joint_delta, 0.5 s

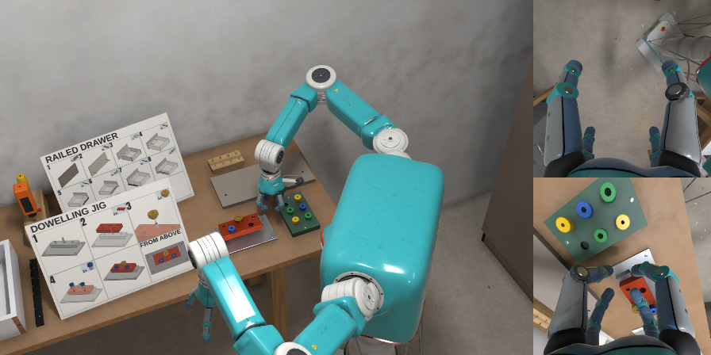R joints 89 59 -86 121 92 -76 24, 383 -188 106, 1 0 -100, 56 83 0, 38, tips 0 -26 123, 26 0 123, 0 25 123, -25 0 123. L joints 148 99 -117 120 -56 100 -46, 310 371 348, 0 0 -100, 0 -100 0, 126, tips 0 73 123, 73 0 123, 0 -73 123, -73 0 123. Torso joints 427. Base. Camera -104 1069 1560, 26 -66 -70, -94 -32 -5

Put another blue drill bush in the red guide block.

R435661476677429533295501t500501500i500500500m500500500r500500500 L496501497504496495500500 T503
